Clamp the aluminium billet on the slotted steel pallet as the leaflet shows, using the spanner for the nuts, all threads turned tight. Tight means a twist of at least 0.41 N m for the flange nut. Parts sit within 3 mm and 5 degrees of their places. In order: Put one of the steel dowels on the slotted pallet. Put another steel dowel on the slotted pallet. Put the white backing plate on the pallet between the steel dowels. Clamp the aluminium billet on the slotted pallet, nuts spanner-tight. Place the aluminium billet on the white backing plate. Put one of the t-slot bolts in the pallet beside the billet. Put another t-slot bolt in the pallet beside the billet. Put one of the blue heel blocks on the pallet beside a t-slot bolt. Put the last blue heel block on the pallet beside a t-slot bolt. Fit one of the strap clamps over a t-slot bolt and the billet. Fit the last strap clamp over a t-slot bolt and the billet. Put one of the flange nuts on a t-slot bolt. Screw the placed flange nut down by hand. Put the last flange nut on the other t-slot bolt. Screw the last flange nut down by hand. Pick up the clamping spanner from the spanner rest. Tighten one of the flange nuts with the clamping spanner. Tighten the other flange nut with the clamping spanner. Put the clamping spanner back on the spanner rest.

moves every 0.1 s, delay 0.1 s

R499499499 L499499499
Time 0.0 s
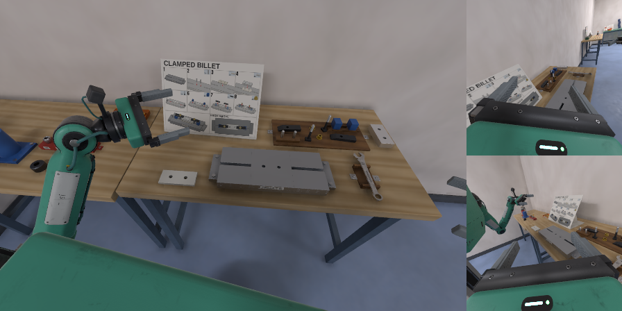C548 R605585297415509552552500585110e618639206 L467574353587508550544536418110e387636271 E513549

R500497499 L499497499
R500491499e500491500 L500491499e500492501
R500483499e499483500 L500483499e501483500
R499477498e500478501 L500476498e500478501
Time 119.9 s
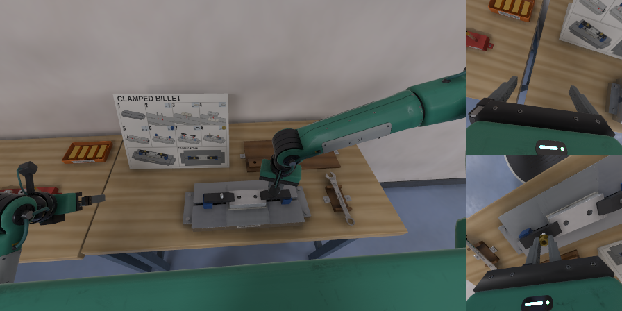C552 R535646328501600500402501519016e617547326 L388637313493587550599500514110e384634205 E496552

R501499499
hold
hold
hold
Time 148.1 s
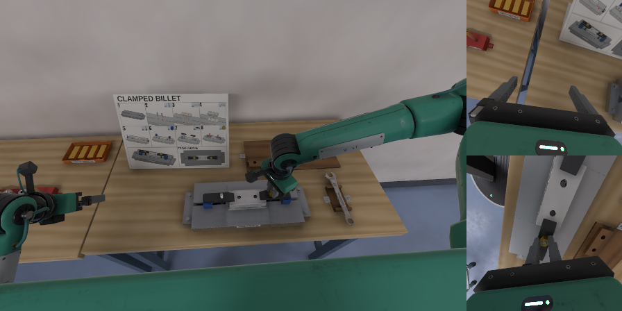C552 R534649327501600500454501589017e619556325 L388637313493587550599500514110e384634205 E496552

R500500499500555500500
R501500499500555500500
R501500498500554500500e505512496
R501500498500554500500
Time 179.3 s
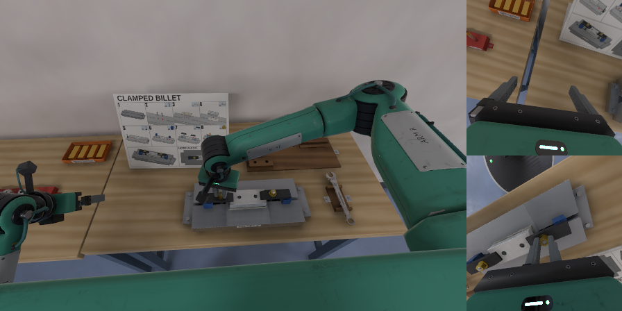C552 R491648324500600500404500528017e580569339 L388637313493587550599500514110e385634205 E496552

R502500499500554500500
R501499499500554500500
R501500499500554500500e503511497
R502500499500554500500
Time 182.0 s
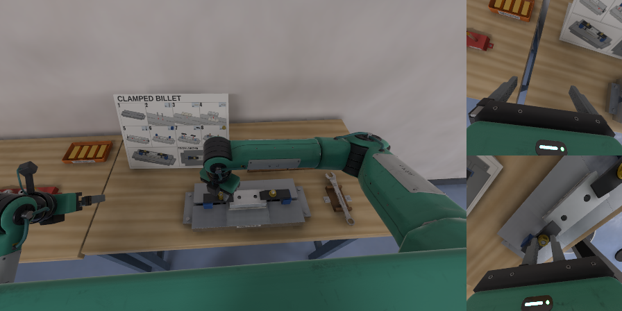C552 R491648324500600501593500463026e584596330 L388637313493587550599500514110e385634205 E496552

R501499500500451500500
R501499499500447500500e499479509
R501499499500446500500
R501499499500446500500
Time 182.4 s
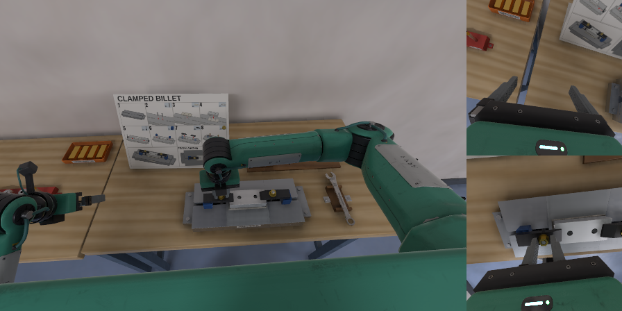C552 R491648324500600501597499526026e584590333 L388637313493587550599500514110e385634205 E496552

R500499499500446500500
R500499499500446501500
R501499500500446500500
R501499500500446500500
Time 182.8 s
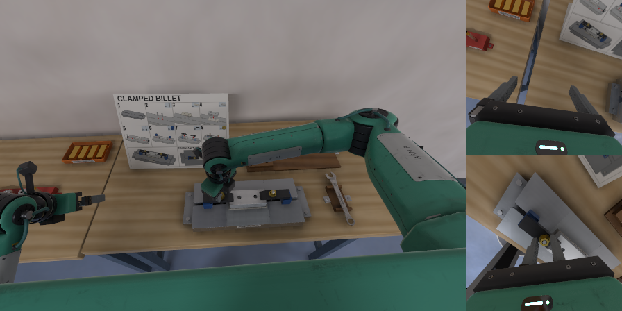C552 R491649324500600501546499589026e583583336 L388637313493587550599500514110e385634205 E496552

R500499499500446500500e497483505
R501499499500446500500
R501499499500446500500
R501499499500446500500
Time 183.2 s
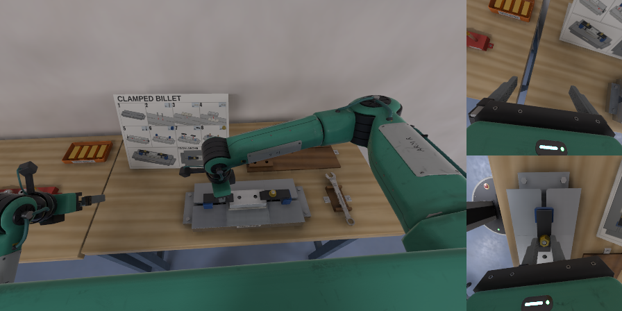C552 R491649324500600501465499594026e582576338 L388637313493587550599500514110e385634205 E496552

R501499499500446500500
R501499499500446500500e496486503
R501499500501446500500
R500499499500446500500
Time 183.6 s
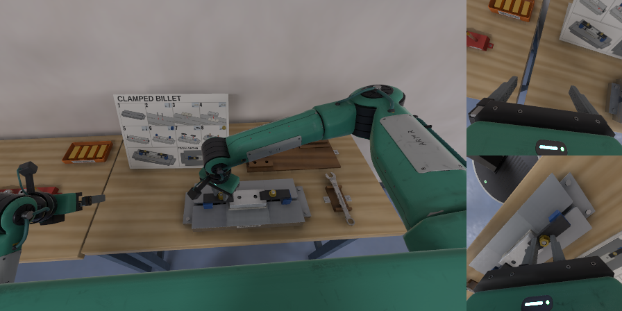C552 R491649324500600501404500528026e580568339 L388637313493587550599500514110e385634205 E496552

R501499499500448500500
R501499499500458500500
R501499499500470500487
R501499499500484500500
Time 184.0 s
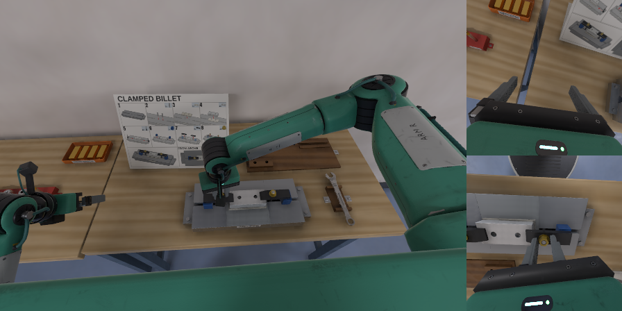C552 R491649324500600501409501459024e578565340 L388638313493587550599500514110e385634205 E496552

hold
hold
R501499499500502500500e499496501
R501499499500514500500
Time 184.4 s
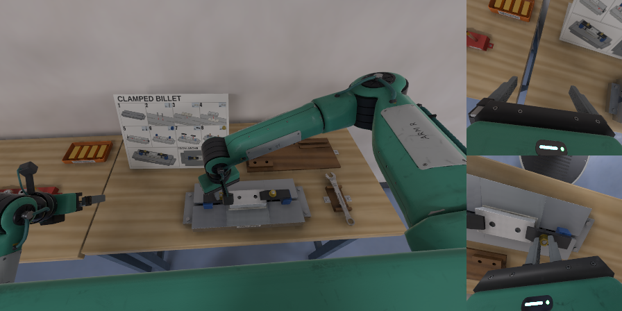C552 R491649324500600501413501451017e578565340 L388638313493587550599500514110e385634205 E496552

R501500499500528500500
R501500499500541501500
R502500499500550501500
R502500499500553501500
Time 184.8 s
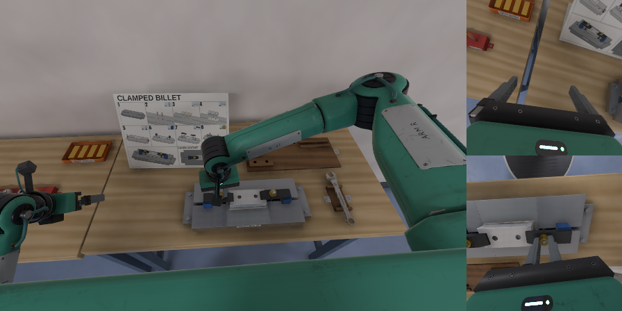C552 R491648324500600501401500489017e579565340 L388637313493587550599500514110e385634205 E496552

R501500499500554500500
R501500499499554500500
R501500499500554501500
R502500499500554500500
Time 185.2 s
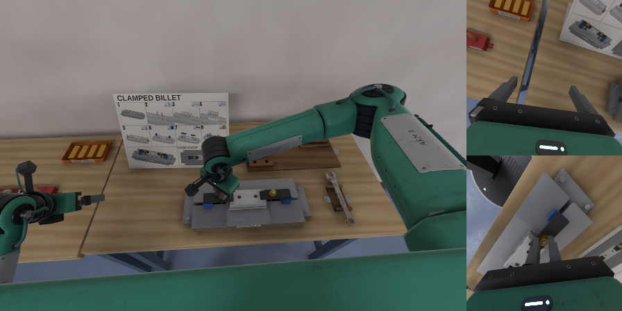C552 R491648324500600501431500572017e581573338 L388637313493587550599500514110e385634205 E496552

R502500499500554500500
R502500499500554500500
R501500499500554500500
R501500499500554501500
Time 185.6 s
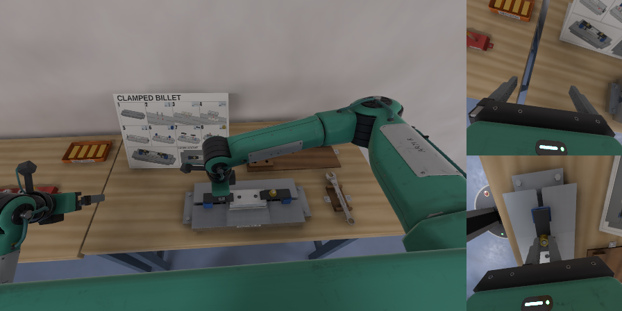C552 R491648324500600501497499600017e583578337 L388637313493587550599500514110e384634205 E496552

R501500499500554500500
R501500499500554500500
R501501499500554500500e502514494
R502501499500554500500
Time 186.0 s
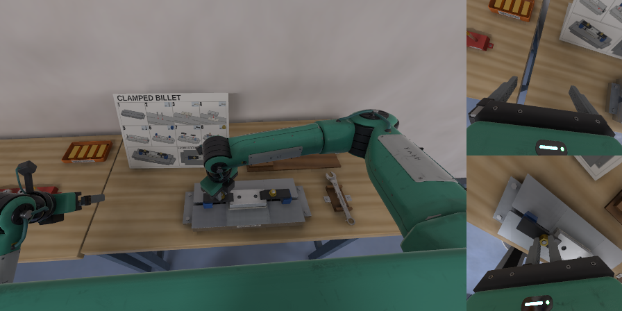C552 R491648324500600500578500562017e584587334 L388637313493587550599500514110e385634205 E496552

R502501499500554500500
R502501499500554500500
R502501499500552500500
R502501499500543500500
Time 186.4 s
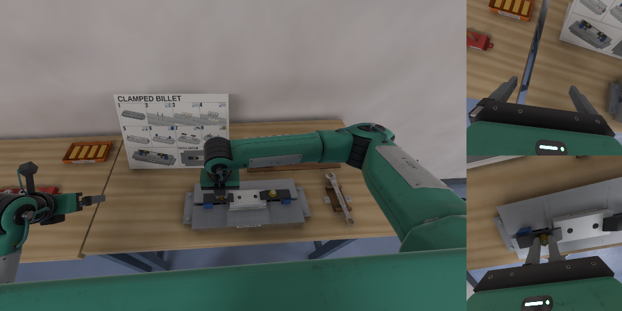C552 R491649324500600500600500495017e585593332 L388638313493587550599500514110e385634205 E496552

R502501499500531499500
R501501499500516499500
R501501499500505500510
R502501499500500500509
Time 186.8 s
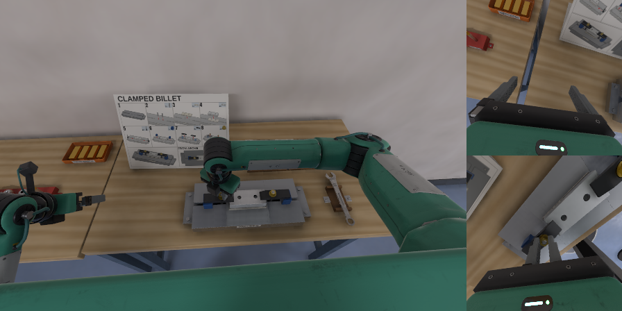C552 R491649324500600501586500449017e585598329 L388637313493587550599500514110e385634205 E496552

hold
R501499499
hold
hold
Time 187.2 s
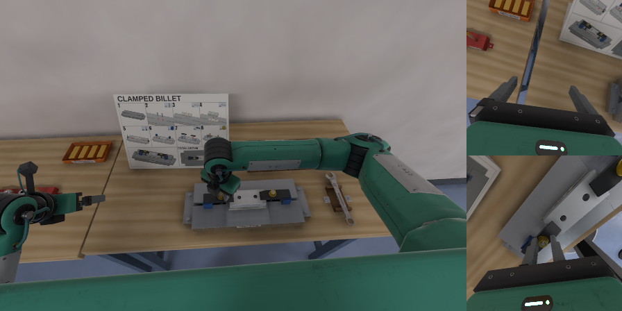C552 R491649324500600501586500449026e585599329 L388637313493587550599500514110e385634205 E496552

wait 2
R501499499500486500500
R500499499500471500500
R500499499500459500500
R501499499500451500500
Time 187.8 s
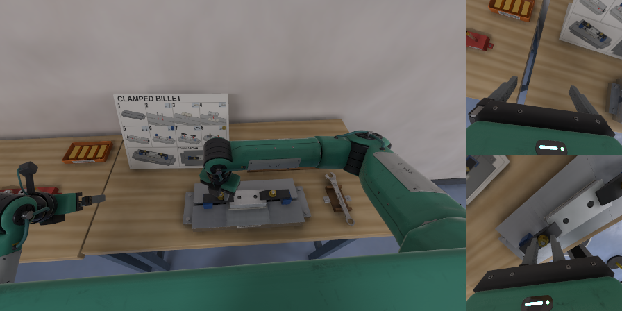C552 R491649324500600501595500468026e584597330 L388637313493587550599500514110e385634205 E496552

R501499499500447500500e499479509
R501499499500446501500
R500499500500446501500
R501499499500446500500
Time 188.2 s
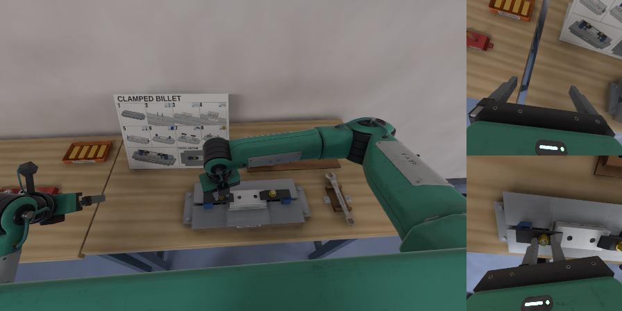C552 R491649324500600500584500554026e584587334 L388637313493587550599500514110e385634205 E496552

R501498499500446500500
R500498499500446500500
R500499499500446500500
R500499499500446501500e497483505
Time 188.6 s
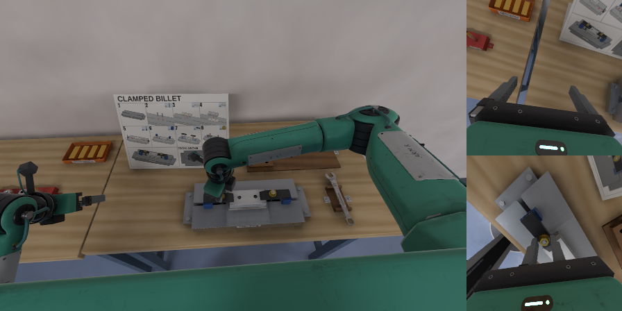C552 R491649324501600500527500596026e583581336 L388637313493587550599500514110e385634205 E496552

R501499500500446501500
R501499500501446500500
R501499499501446500500
R501499499500446500500
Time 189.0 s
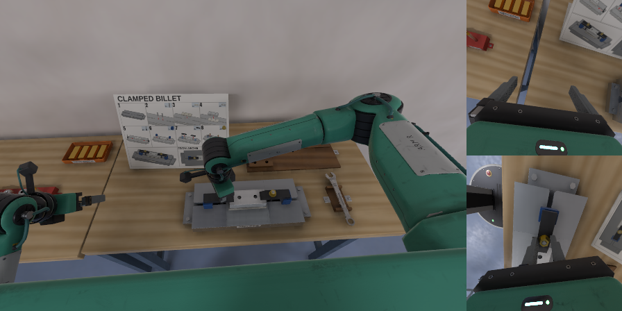C552 R491649324500600501439499579026e581573338 L388637313493587550599500514110e385634205 E496552

R500499499500446500500
R500499499500446500500
R501499499500446500500
R501499499500448500500e496484503
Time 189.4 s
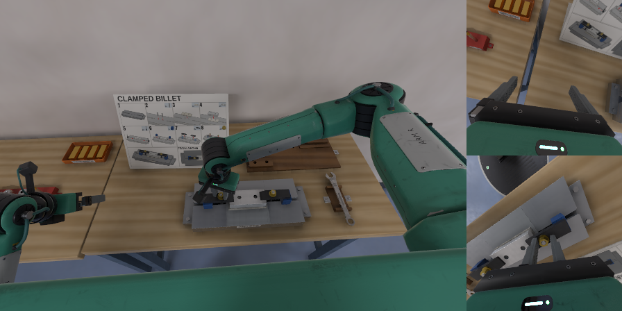C552 R491649324500600500400500508026e579568340 L388637313493587550599500514110e385634205 E496552

R501499499500457500500
R501499499501469500487
R501499499500484500500
hold
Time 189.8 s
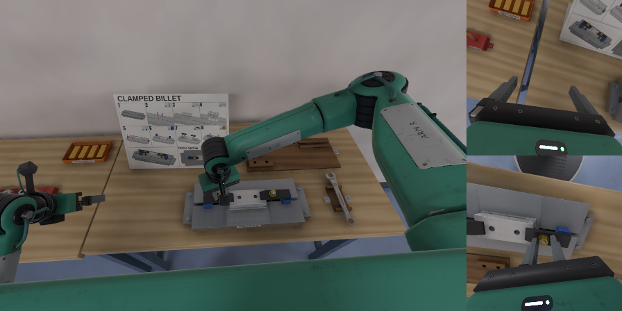C552 R491649324500600501411500455018e578564340 L388637313493587550599500514110e385634205 E496552

hold
R501499499500503500500
R501499499500514500500
R501499499500527500500
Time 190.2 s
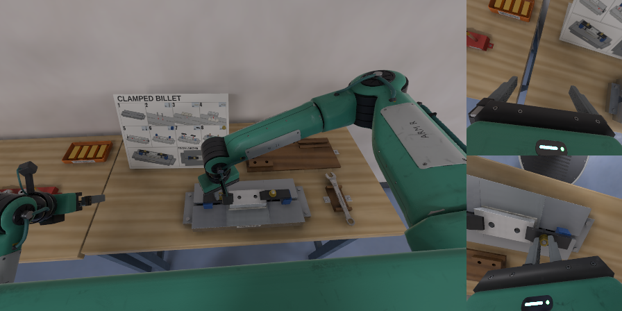C552 R491649324500600500412500453017e578564340 L388637313493587550599500514110e385634205 E496552

R501499499500541500500
R502499499500550500500
R502499499500553501500
R502499499500554501500
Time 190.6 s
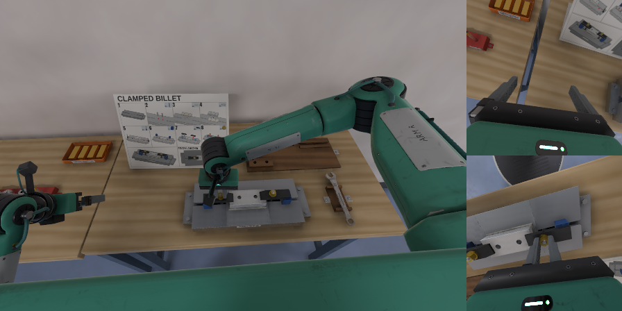C552 R491649324501600500400501509017e579567340 L388637313493587550599500514110e385634205 E496552

R501499498500554500500
R501500498500554500500
R501500499500554500500
R502499499499554500500
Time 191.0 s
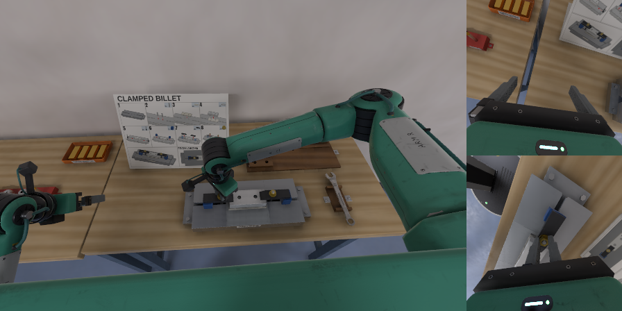C552 R491649324500600501439499579017e581574338 L388637313493587550599500514110e385634205 E496552

R502499499499554500500
R502500499500554500500e503513496
R501500499500554500500
R501500499500554500500
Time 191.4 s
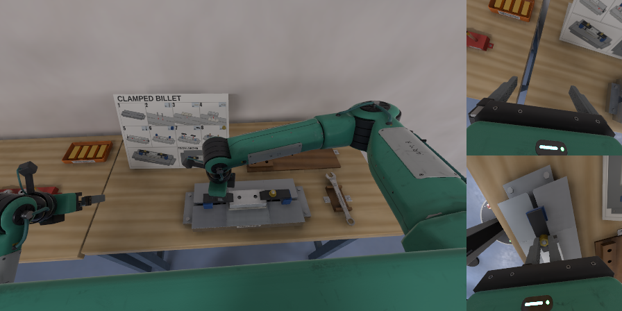C552 R491649324500600500517500599017e583580336 L388637313493587550599500514110e385634205 E496552

R501500499500555500500
R501500499500555500500
R501500499500554500500
R501500499500554500500
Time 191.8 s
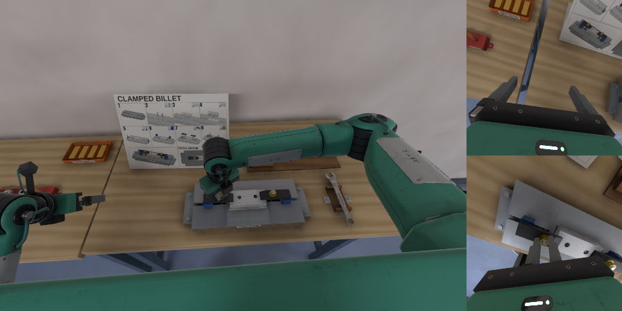C552 R491649324500600500590500544017e584590333 L388637313493587550599500514110e385634205 E496552

R502500499500554500500e501515494
R502500498500552500500
R502500498500542500500
R501500499500530500500
